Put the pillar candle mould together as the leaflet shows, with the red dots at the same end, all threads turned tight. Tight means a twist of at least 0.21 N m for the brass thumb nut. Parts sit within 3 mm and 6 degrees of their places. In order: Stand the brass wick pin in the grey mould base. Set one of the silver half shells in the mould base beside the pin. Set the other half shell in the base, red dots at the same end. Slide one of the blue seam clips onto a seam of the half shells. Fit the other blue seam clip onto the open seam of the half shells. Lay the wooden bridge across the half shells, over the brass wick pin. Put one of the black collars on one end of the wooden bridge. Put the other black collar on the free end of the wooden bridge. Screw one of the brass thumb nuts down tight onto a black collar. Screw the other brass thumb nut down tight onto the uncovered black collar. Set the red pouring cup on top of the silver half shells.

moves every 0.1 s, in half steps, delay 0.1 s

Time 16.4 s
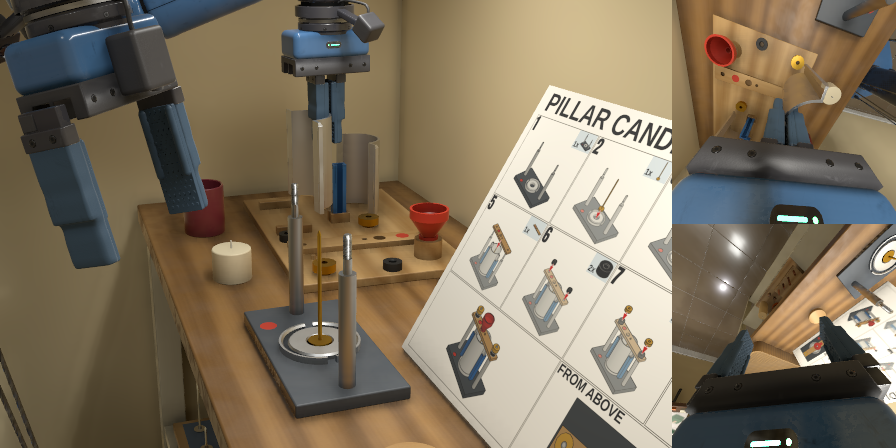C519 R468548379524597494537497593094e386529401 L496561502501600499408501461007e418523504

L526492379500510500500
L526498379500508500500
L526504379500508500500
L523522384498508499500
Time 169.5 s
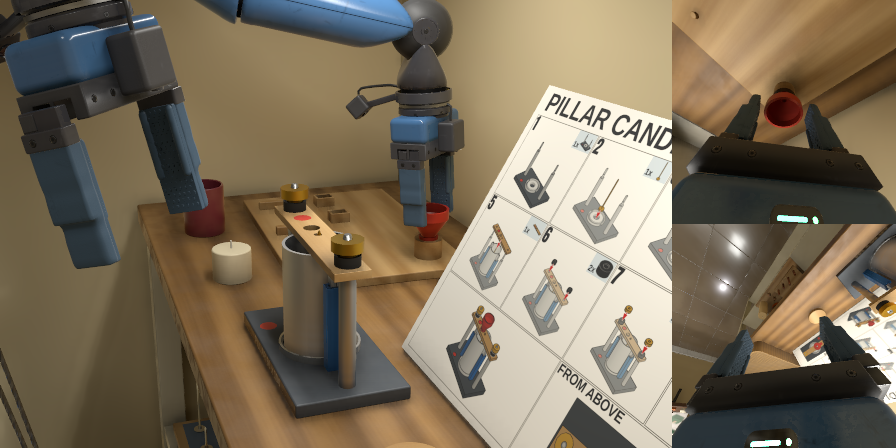C519 R468548379524597494537497593094e386529401 L528588508507600495555500584063e449502507

L497500501500500500497
hold
L500500500500500500497
L500500500
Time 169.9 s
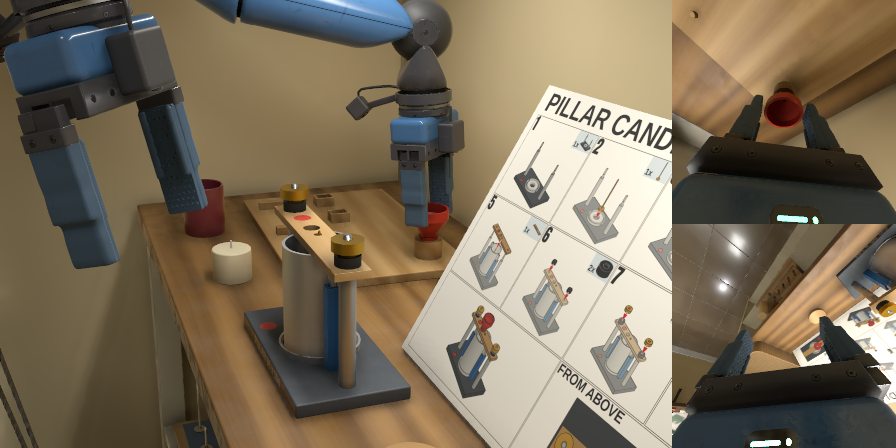C519 R468548379524597494537497593094e386529401 L528588508507600495555500584057e449502507

L500500500500500500497
hold
L500498500500500500497
hold
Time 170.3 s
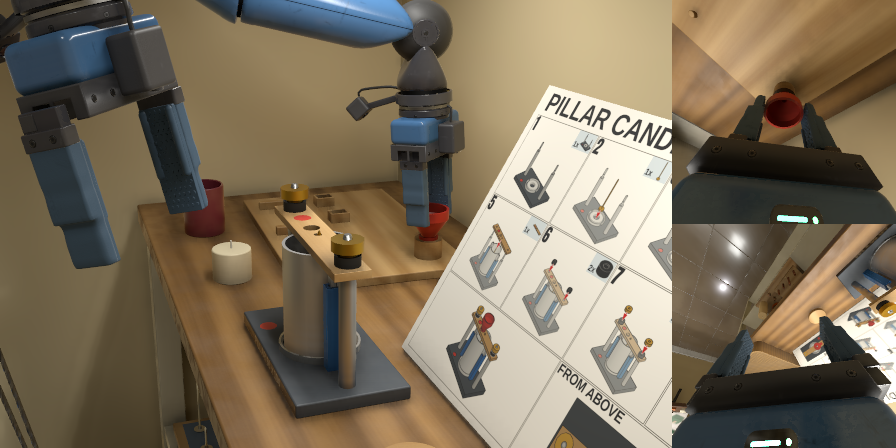C519 R468548379524597494537497593094e386529401 L528588508507600495555500584051e449502507

L500500500500500500497
hold
L500492500500500500497
L500478500500500500497
L498464499500500500497
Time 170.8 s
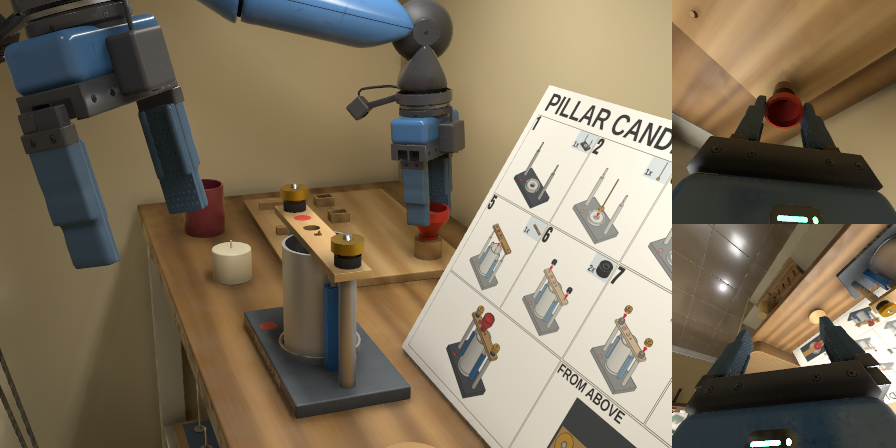C519 R468548379524597494537497593094e386529401 L528587508507600495555500584049e449502507

L496454495500502500497
L487450479500506500500
L474454457502510501500
L462456434502516501500
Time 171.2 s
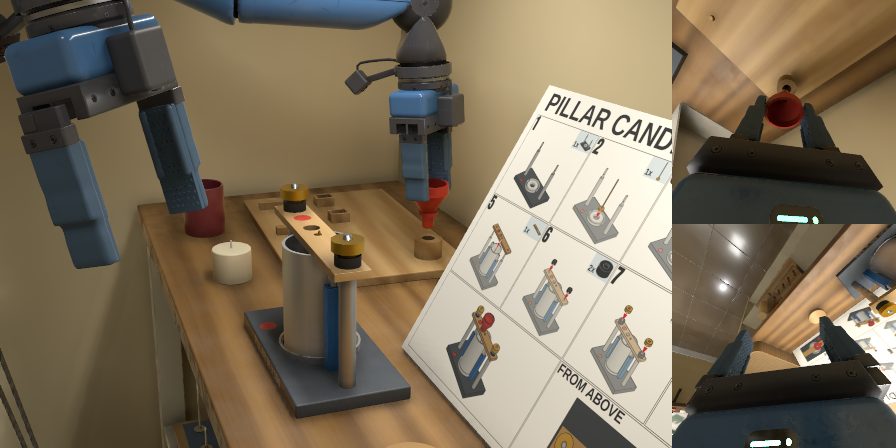C519 R468548379524597494537497593094e386529401 L527578506507600495557500582049e444507506

L452456416502520501497
L448454407502522501500
L447454404501522503500
L446456406499522502500
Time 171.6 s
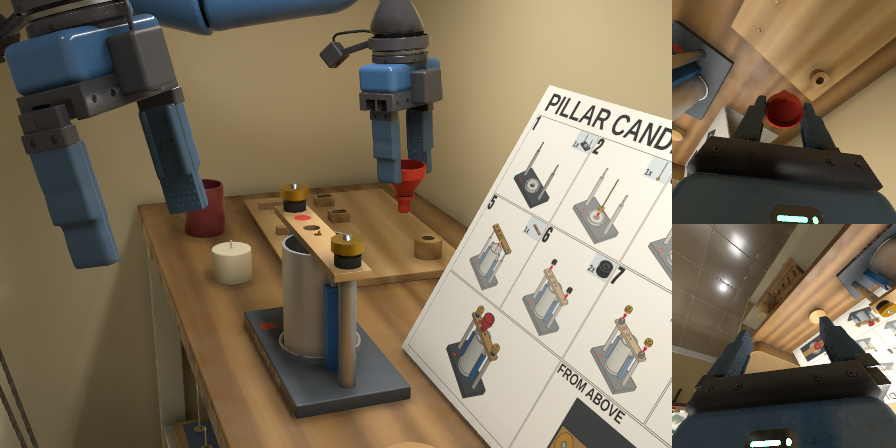C519 R468548379524597494537497593094e386529401 L517568489506600496567499574049e434514500

L446458406499524502500
L447460404497524501500
L445462403497524501500
L446472406498522499500
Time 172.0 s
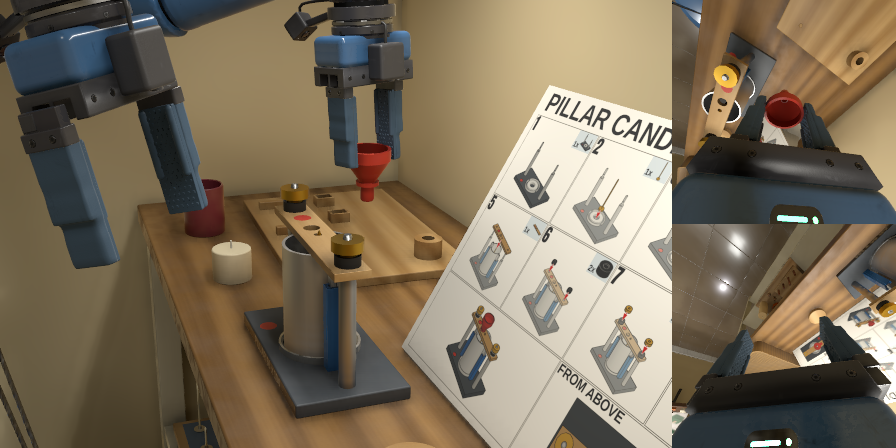C519 R468548379524597494537497593094e386529401 L506559469505600494579499561049e427518493

L450488415500520500500
L459500435499516502500
L472510456497510501500
L485512478
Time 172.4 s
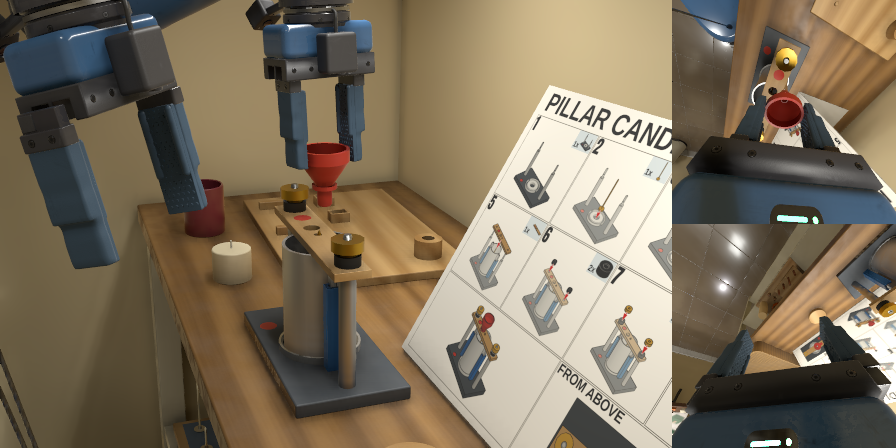C519 R468548379524597494537497593094e386529401 L495555451504600493587499549049e423519487

L495506493
L498502499
hold
L500498500500502500500
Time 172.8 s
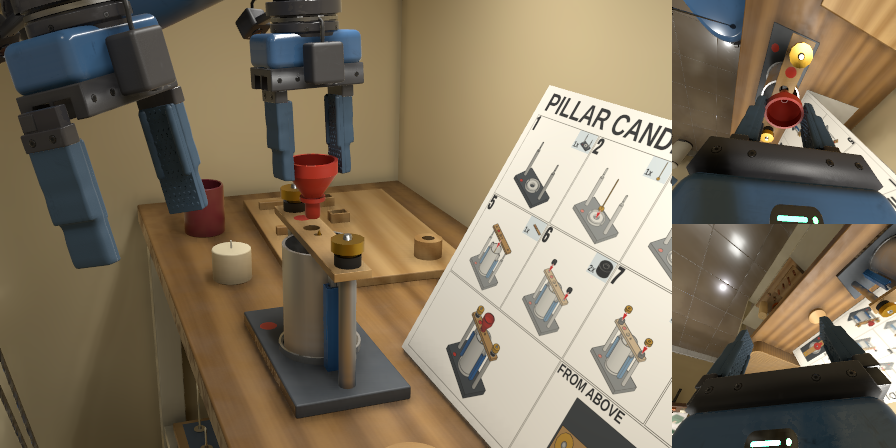C519 R468548379524597494537497593094e386529401 L493557448504600492588500547049e421520486

hold
hold
L500510500
L498518499
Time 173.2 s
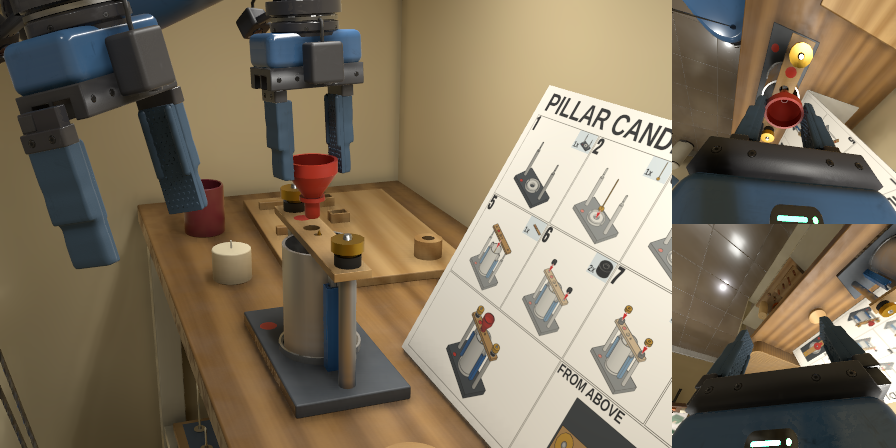C519 R468548379524597494537497593094e386529401 L493557448504600492589500547049e421519486

L498522499
L500520500
L500520500
L500520500
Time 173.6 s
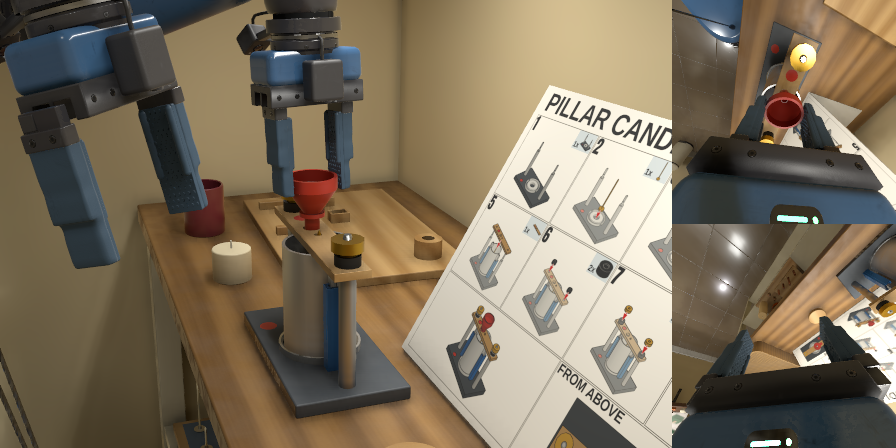C519 R468548379524597494537497593094e386529401 L493561448504600492589500547049e420520487

L500514500
hold
hold
L499500502500500500513
hold
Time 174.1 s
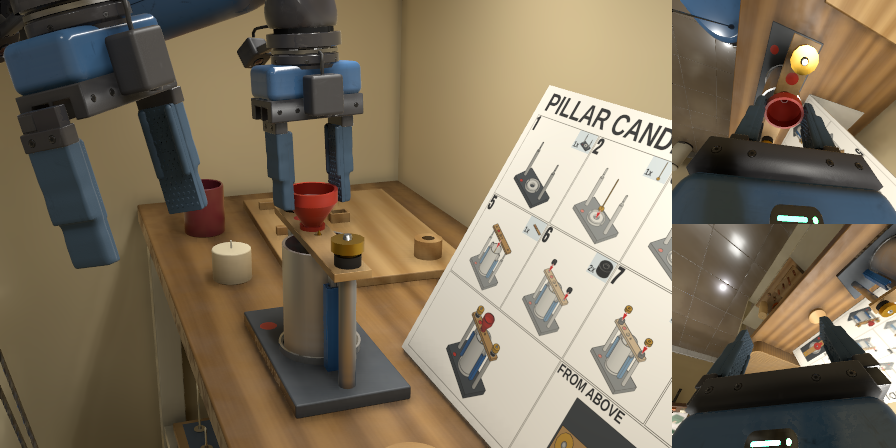C519 R468548379524597494537497593094e386529401 L493564448504600492589500547049e420520487

hold
hold
hold
hold
L498494499
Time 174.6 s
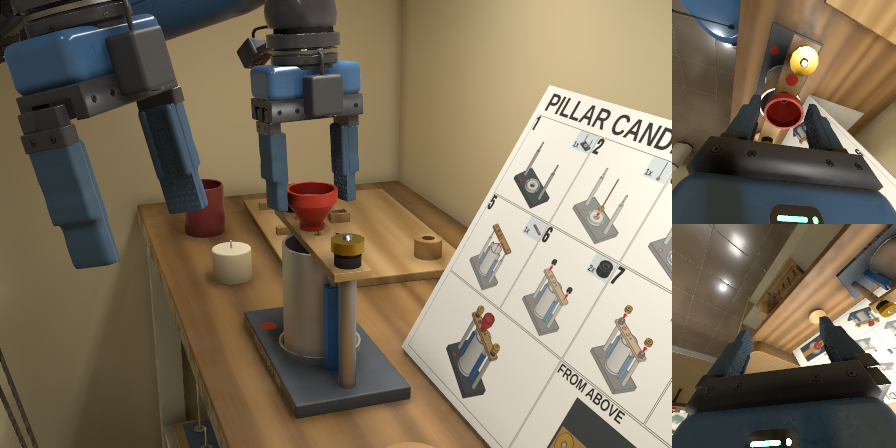C519 R468548379524597494537497593094e386529401 L493564448504600492589500547062e420520487

L500482500
L497468501
L494454503499500497500
L481450510497500494518
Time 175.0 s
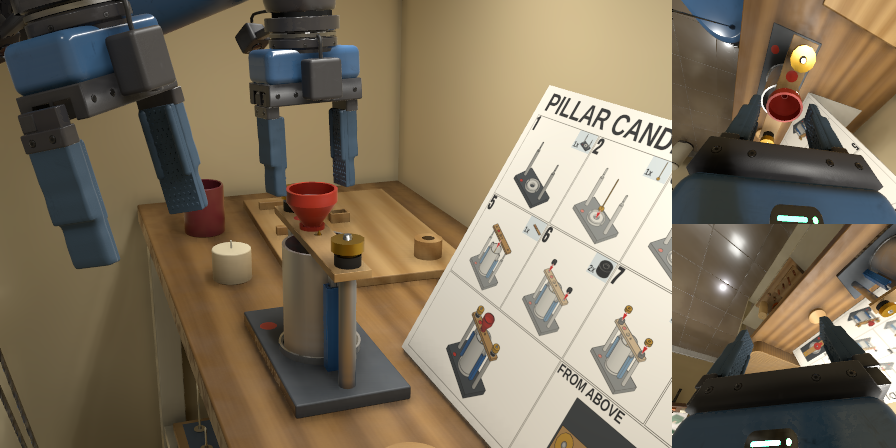C519 R468548379524597494537497593094e386529401 L492559448504600492589500547062e420520487

L461452519495500488500
L450454526493500484500
L448456525489500482500
L457464522490500485500
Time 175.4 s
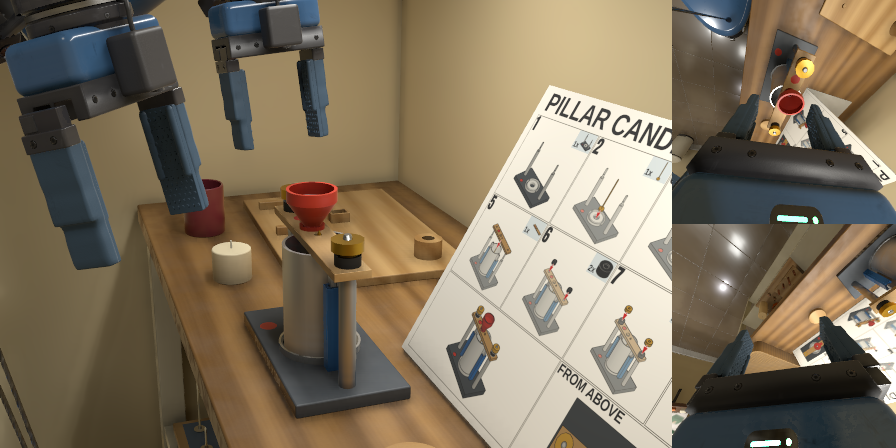C519 R468548379524597494537497593094e386529401 L484548452515598487588493547075e412524491

L470474515494500490500
L484486507497500494500
L495496501
L500500500
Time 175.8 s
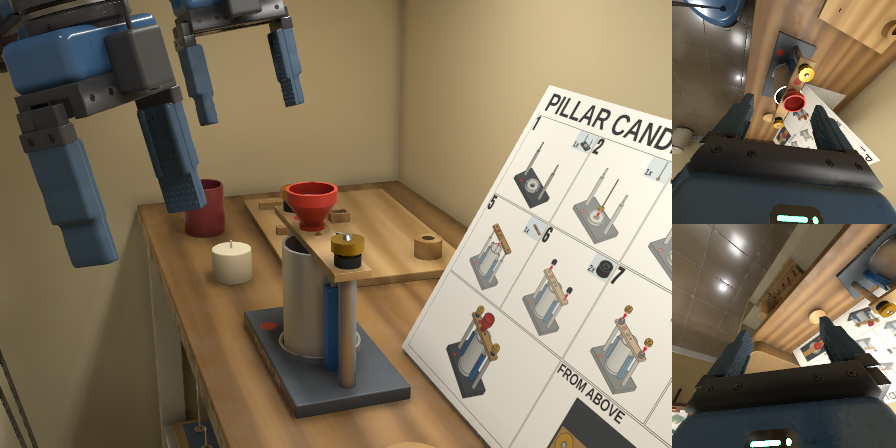C519 R468548379524597494537497593094e386529401 L478543455522596483587488547080e403527495

hold
hold
hold
hold
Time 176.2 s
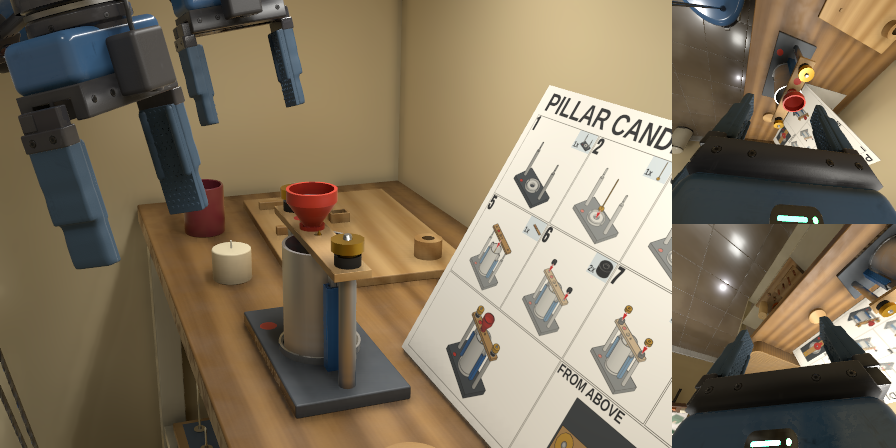C519 R468548379524597494537497593094e386529401 L478544455522596483587488547080e403527495

hold
hold
hold
hold
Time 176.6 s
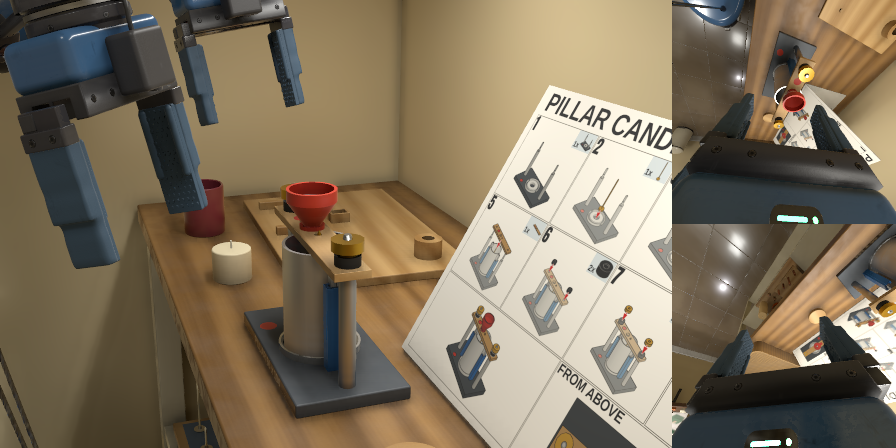C519 R468548379524597494537497593094e386529401 L478544455522596483587489547080e403527495

hold
hold
hold
hold
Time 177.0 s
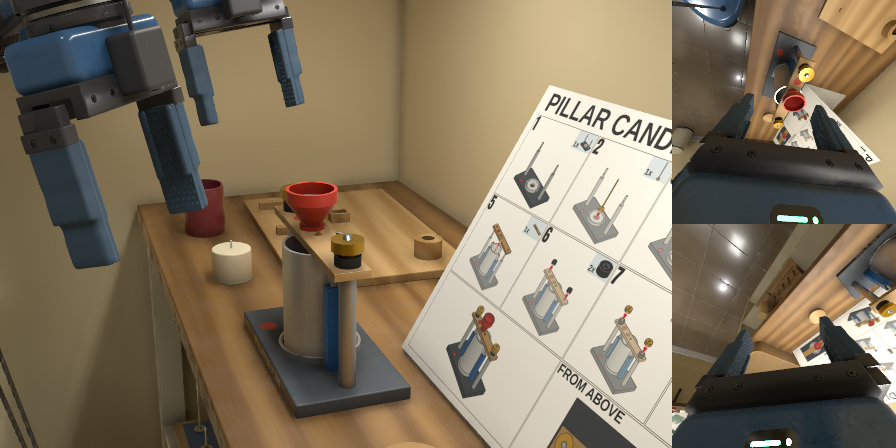C519 R468548379524597494537497593094e386529401 L478544455522596483587489547080e403527495

done
